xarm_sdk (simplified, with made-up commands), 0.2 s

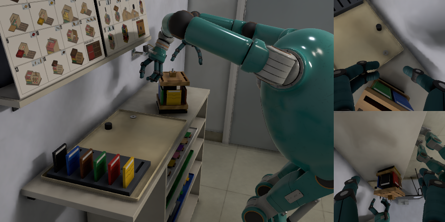R 619 -221 173, -14 55 -82, -97 -23 1, 126, tips 0 -75 146, 12 74 147, -12 74 147. L 626 141 163, 23 42 -88, 90 -43 3, 47, tips 0 37 137, 12 -27 131, -12 -27 131. Base. Camera -140 1273 611, 46 -79 -40, -86 -51 3
right.set_servo_cartesian([619.3, -220.9, 173.2, 179.6, 34.5, -76.8])
right.set_gripper_position(850)
right.move_thumb(0.0, -74.9, 145.6)
right.move_index(11.5, 73.6, 146.7)
right.move_middle(-11.5, 73.6, 146.7)
left.set_servo_cartesian([625.6, 141.2, 162.7, 178.2, -28.5, 65.4])
left.set_gripper_position(315)
left.move_thumb(0.0, 37.1, 136.6)
left.move_index(11.5, -27.0, 130.6)
left.move_middle(-11.5, -26.7, 130.7)
base.move(0.0, 0.0, 0.0)

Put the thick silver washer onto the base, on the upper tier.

right.set_servo_cartesian([619.5, -221.2, 173.1, 179.6, 34.4, -76.8])
left.set_servo_cartesian([640.3, 161.0, 137.7, 176.5, -28.1, 70.2])
left.set_gripper_position(241)
left.move_thumb(0.0, 28.1, 129.6)
left.move_index(11.5, -24.5, 130.3)
left.move_middle(-11.5, -24.3, 130.7)
base.move(-0.1, 0.2, 0.0)
